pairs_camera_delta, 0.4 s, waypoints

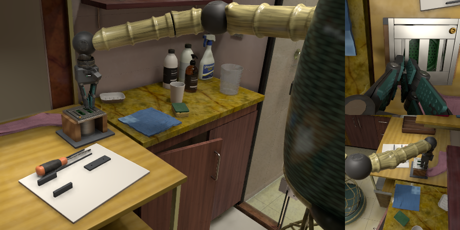R -328 -49 1259, -5 91 41, -88 16 -44, 8. Base. Camera 635, 6 -90 -43

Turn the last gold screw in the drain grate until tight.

position x=-13 y=-2 z=+0 rotation rx=-2.7 ry=+44.8 rz=+21.7 grip=-8 | base forward=+0 left=+0 turn_left=+0.0
